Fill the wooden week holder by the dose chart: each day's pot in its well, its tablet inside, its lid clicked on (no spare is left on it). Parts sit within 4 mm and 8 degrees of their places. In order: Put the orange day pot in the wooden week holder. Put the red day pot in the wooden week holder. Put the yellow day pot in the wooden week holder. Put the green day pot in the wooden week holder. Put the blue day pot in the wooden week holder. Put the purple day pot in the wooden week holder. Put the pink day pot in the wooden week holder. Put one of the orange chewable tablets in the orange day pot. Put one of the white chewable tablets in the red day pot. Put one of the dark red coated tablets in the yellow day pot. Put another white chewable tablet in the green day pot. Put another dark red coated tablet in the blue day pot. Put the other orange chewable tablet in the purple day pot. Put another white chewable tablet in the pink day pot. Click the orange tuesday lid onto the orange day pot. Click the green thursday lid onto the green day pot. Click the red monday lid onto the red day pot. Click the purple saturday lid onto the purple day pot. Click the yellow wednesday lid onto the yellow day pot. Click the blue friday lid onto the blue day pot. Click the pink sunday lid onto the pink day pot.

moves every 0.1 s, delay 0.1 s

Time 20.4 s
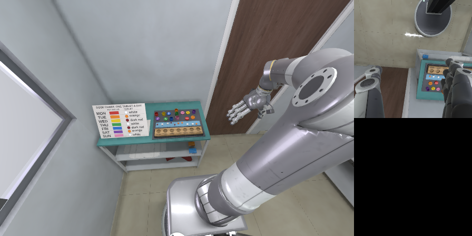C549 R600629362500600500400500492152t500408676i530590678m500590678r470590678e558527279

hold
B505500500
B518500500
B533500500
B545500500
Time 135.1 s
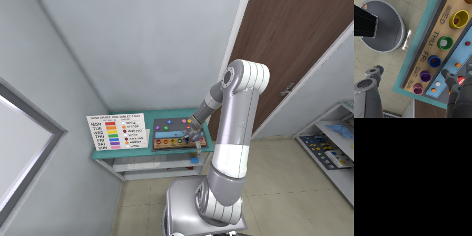C549 R532708366501600497461503592150t500412676i530625657m500585678r470624657e549549328

R502500516
R501500505
hold
hold
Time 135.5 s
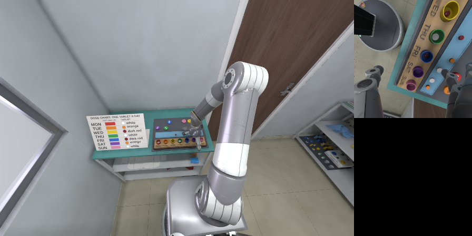C549 R533708372501600497461503592150t500412676i530625657m500585678r470624657e551552331

hold
R499500501t500508500m500493500
R497500504t500511500m500489500
R494500509501499501500t500511499m500489499
R492500513t500508499m500490499
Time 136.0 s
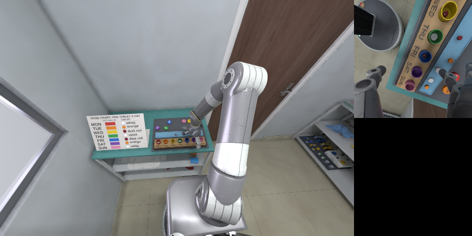C549 R532708373501600498461503592133t500420677i530625657m500577679r470624657e551552331

R492500515502499501500t500506499m500489499
R490500516502499501500t500506500m500488500
R490500518502498501500t500506500m500487500
R490500518502498501500t500508500m500487501e500506506
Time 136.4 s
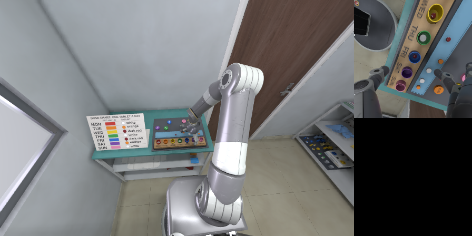C549 R528708380500600500459500591113t500427676i530625657m500563678r470624657e550554333

R489500518502498501500t500509500m500487500e500506506
R489500518502499501500t500509500m500488498e498506506
R489500517503499501500t500509500m500488493e497506505
R490500517503498501500t500509500m500488487
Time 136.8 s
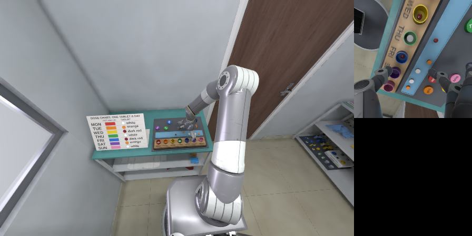C549 R523708389498600503457497590088t500436676i530625657m500548677r470624657e550557336

R490500518502498501500t500510500m500487485
R490502518502499501500t500510500m500489489
R490507517502499501500t500510498m500490494
R491513515502498501500t500511492m500491498
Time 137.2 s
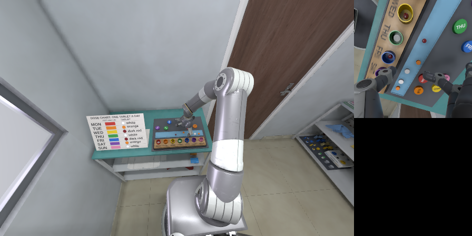C549 R519709397497600506455493589062t500447676i530625657m500532661r470624657e549560339

R493519512t500512487m500494499
R496522507t500512484m500495500
R498517503501500500500t500512488
R499510501t500509493
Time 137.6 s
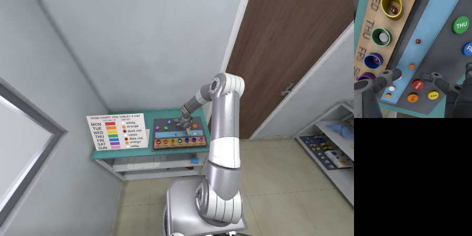C549 R516717401496600507453492588038t500463662i530625657m500524660r470624657e547568344

Rt500507498
Rt500505500
R500500500t500505501
Rt500503500i500499501m500498499r500500501
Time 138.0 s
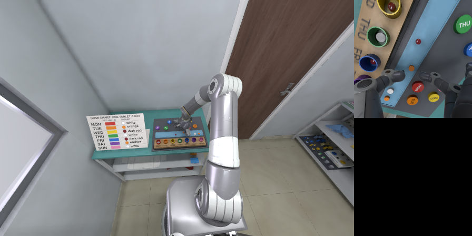C549 R516719401496600508453491588029t500471657i530625657m500523660r470624657e546569346

Rt500504499i500495505m500495498r500494505
Rt500499500i500501500m500499500r500499500
Rt500502499i500498502m500498499r500499501
Rt500501501i500502498m500503501r500503497
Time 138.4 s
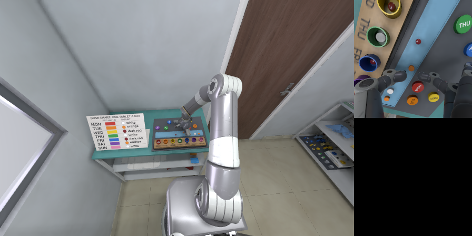C549 R516719401496600508453491588024t500473657i530623658m500520659r470618663e546569346

R500501500
R500507500r500504496
R500513499t500504500m500496500
R500514499t500506500
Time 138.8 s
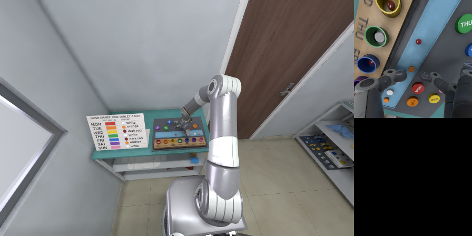C549 R516721401496600508453491588025t500475658i530622659m500523660r470623659e545570346

R500511499m500495500
R500507499t500504500m500496500
Rt500503500m500496501
Rt500503500m500496500
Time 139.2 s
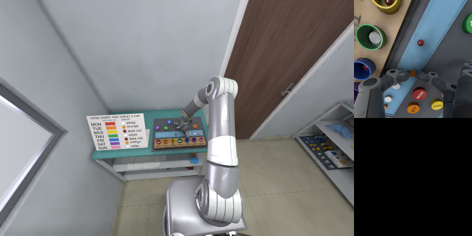C549 R516725401496600508453491588013t500480658i530622659m500517660r470624657e544573348

R501500500t500504500m500495500
Rt500504500m500495500
Rt500500499i500502498m500498499
R500500500t500502498i500499501m500495497r500495504
R500496499i500495504m500495496r500493506
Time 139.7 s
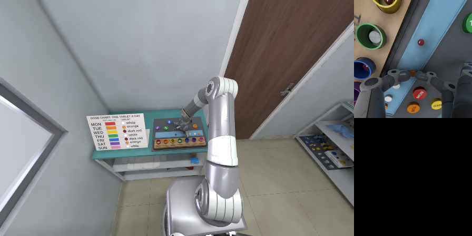C549 R516725401496600508453491588009t500482659i530622660m500514661r470624657e544573348

R501489498t500504498i500493505m500494497r500492506
R505480495i500493505r500492506
R510474490i500492506r500492506
R517474482500500501500i500492505r500492505
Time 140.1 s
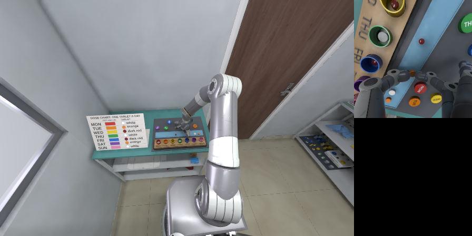C549 R518719399496600508453491588009t500482658i530614665m500514660r470615664e546569346

R523478476i500492505r500492505
R527487472i500495503r500492505
R528495471i500495503r500494504
R525499473i500495503r500494504
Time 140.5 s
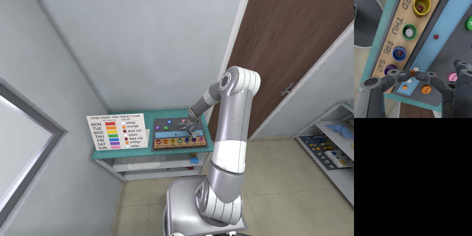C549 R528711388495600508453490588009t500482658i530606671m500514661r470605671e552558337

R522500477
R516500483
R509500490
R504500496
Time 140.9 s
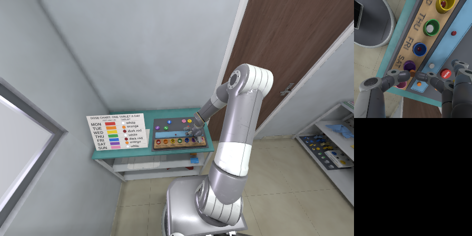C549 R536711379495600508453490588009t500482658i530602673m500514661r470601674e556554332

hold
hold
hold
hold
R499507500497500498500
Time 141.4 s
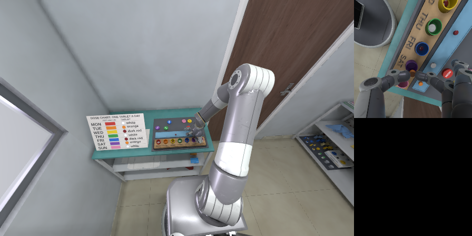C549 R537711378495600508453491588009t500482658i530602673m500514661r470601674e557554331

R498515500494500496500
R497516501494500496500e496515515
R499512500t500503499m500495498e499511510
R501507499499500499500t500501499m500498499e498506506
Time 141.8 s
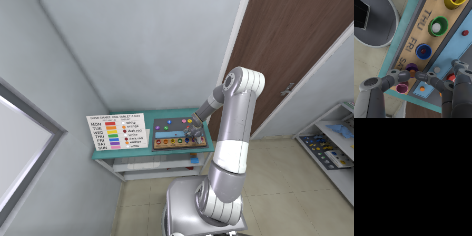C549 R536717378500600501453499588009t500482658i530602673m500514661r470601674e556559336

R500503500t500499500m500501500e498502503
Rt500497500m500502500e499501501
R500502500t500496500m500504500
Rt500495501m500506501
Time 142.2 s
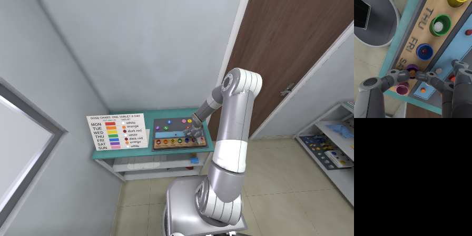C549 R536718378500600500453500588010t500481658i530602673m500514660r470601674e555560338

Rt500494501i500511493m500508501r500512493
R500500500t500494501i500516490m500508501r500516490
R500497500t500495501i500516489m500507501r500516489
R502492501t500496500i500513490r500513490
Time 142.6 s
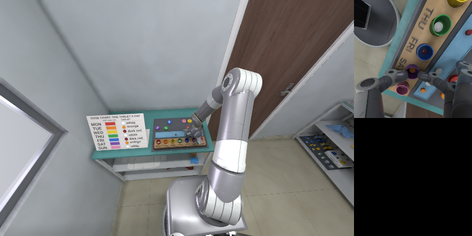C549 R536717378500600500453500588023t500476658i530614666m500522660r470612667e555560337

R505488502t500501500i500506495m500499500r500509492
R509487504r500506495
R512489507i500505496
R514493508t500502500i500504497m500498500r500502498
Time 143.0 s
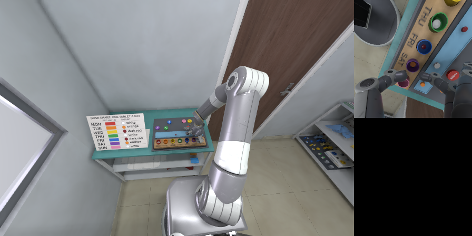C549 R539712380500600500453500588024t500475658i530622660m500523660r470623658e557558335

R512496507
R507498504
R502499501
hold
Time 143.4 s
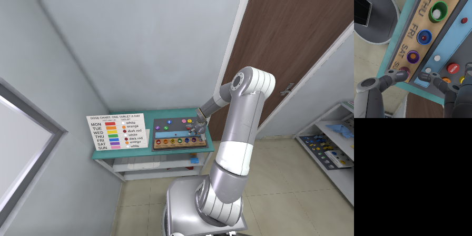C549 R543711382500600500453500588021t500476658i530624657m500521660r470624657e561557333

hold
hold
R498501502500498501500t500497500m500503500
R496502504501495501500
R493504507502492501500
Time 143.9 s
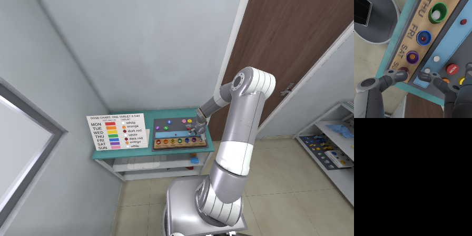C549 R543711383499600500451499587023t500475658i530624657m500522660r470624657e561558333

R488506510502488501500
R485508513503484502500
R484509515503483503500
R484508515503482503500
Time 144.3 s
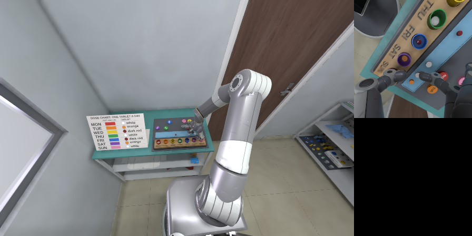C549 R537714387497600504434495575027t500474658i530624657m500524660r470624657e562561336

R484508515503482503500
R485508514503484503500
R487507512503487503500
R492505508502491502500
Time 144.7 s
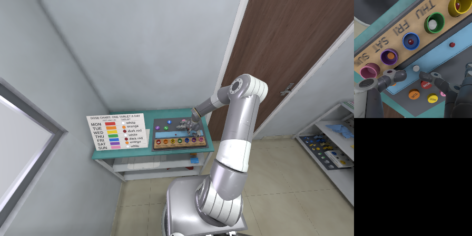C549 R530718394491599506417489555027t500474658i530624657m500524660r470624657e565568340

R495502505501494502500
R498501502
hold
hold
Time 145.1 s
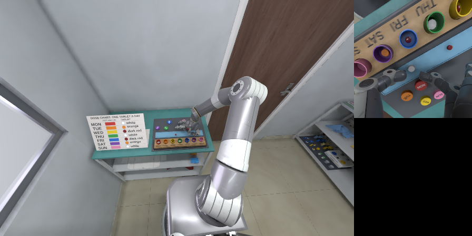C549 R528719396488599506414487549027t500474658i530624657m500524660r470624657e567571341

hold
hold
R500507500
R500514500t500506500m500495500
R499514500
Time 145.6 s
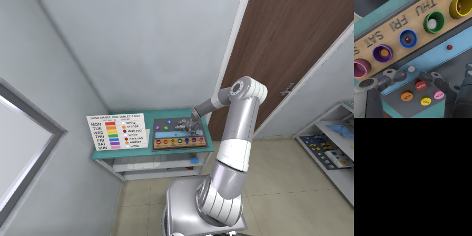C549 R528720396488599506414487549027t500474658i530624657m500524660r470624657e567572342

R500511500t500506500m500495500
R500507500t500504500m500495500
R500503500t500503500m500495500
Rt500503500m500495500
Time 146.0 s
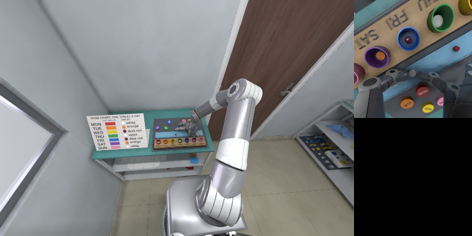C549 R528725396488599506414487549015t500479658i530624657m500518660r470624657e566575344

Rt500503500m500495500
Rt500500499m500497498r500500501
Rt500502497i500494505m500495496r500497503
Ri500493506r500493506
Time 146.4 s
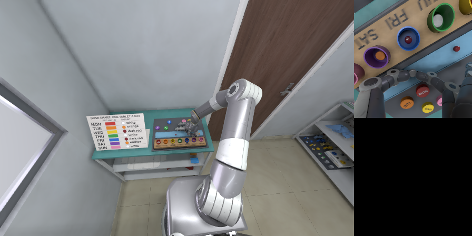C549 R528725396488599506414487549012t500481659i530624657m500516662r470625657e566575344

R500495499t500504498i500492506m500494497r500493506
R501489499i500492506r500492506
R506481496500501500500i500492506r500492506
R512474492500502500500i500492505r500492506
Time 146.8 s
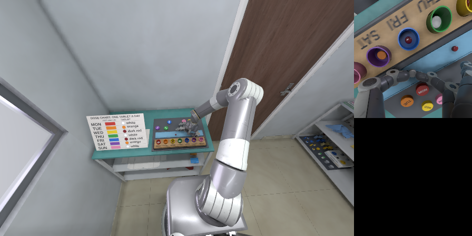C549 R528723396488599507414487549012t500480658i530616664m500515660r470618663e566573343

R520473486500503500500i500492505r500492505
R526478482500504500500i500492505r500492505
R530487480499504500500i500493504r500493504
R532495479499505500500i500494504r500493504
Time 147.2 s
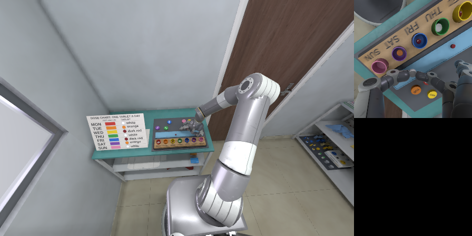C549 R537712390489599508416487553012t500480658i530606670m500516660r470607670e571563334

R530499480500505500500
R525500483500504500500
R517500488499503500500
R510500492
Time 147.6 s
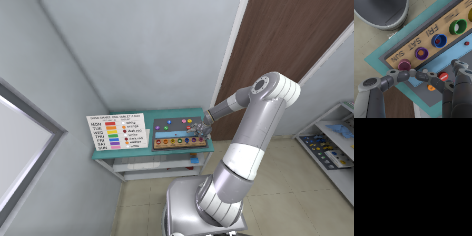C549 R549711382489599508420486558012t500480658i530601674m500516660r470601673e577559326

R505500497
hold
R500500500
hold
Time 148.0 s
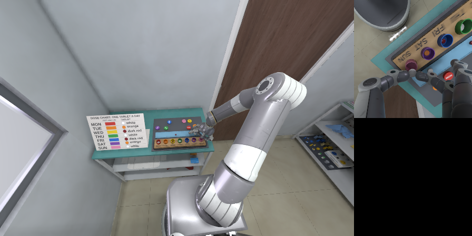C549 R552711379489599508421487559012t500480658i530600674m500516660r470601673e579559325

hold
R499508500497500495500
R498516500494500491500e475508523
R496516501495500492500
R498512500497500496500t500503499m500495498
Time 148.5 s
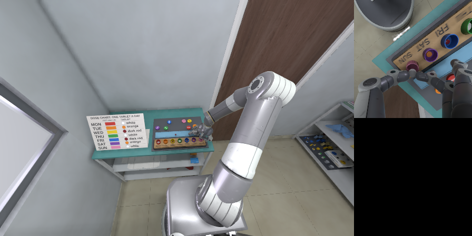C549 R552714379496600503420495560012t500480658i530600674m500516660r470601673e573560330

R501507498499500498500t500501499m500498499
R500504499t500499500m500501500
Rt500497500m500502500
R500502500t500496500m500504500
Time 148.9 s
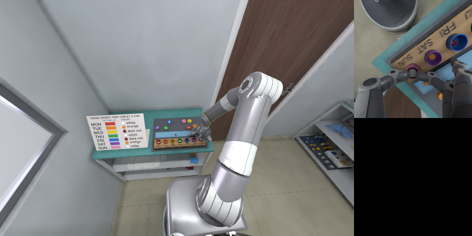C549 R552718379500600501420500560012t500480658i530600674m500516660r470601673e570562334

Rt500495500m500506500
Rt500494501i500512493m500508501r500512493
R499499500t500494501i500516490m500508501r500516490
R500497500i500519487r500516489
